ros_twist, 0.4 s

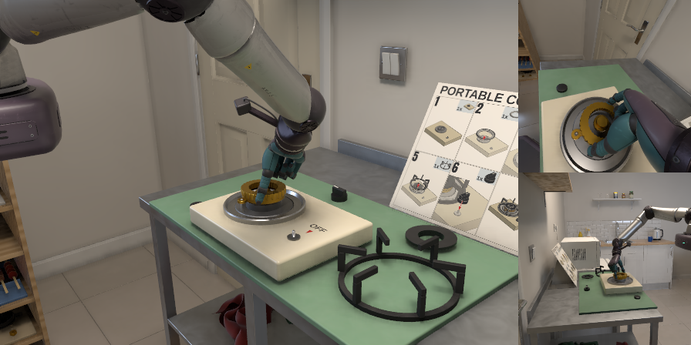R 517 -2 961, -30 21 -93, 59 81 -1, 60, tips 16 -4 125, 15 97 125, 7 45 63, -10 43 56, -22 41 51. Base. Camera 81 -839 1337, 43 84 -34, 88 -47 -5

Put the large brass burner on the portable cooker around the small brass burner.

twist: {linear: {x: 0.000, y: -0.001, z: -0.023}, angular: {x: 0.00, y: 0.00, z: 0.00}}
gripper: {position: 0.045}
thumb: {thumb_x: -0.003, thumb_y: -0.002, thumb_z: 0.000}
index: {index_x: 0.000, index_y: 0.000, index_z: 0.000}
middle: {middle_x: 0.000, middle_y: 0.000, middle_z: 0.000}
ring: {ring_x: 0.000, ring_y: 0.000, ring_z: 0.000}
little: {little_x: 0.000, little_y: 0.000, little_z: 0.000}
cmd_vel: {linear: {x: 0.000, y: 0.000}, angular: {z: 0.000}}
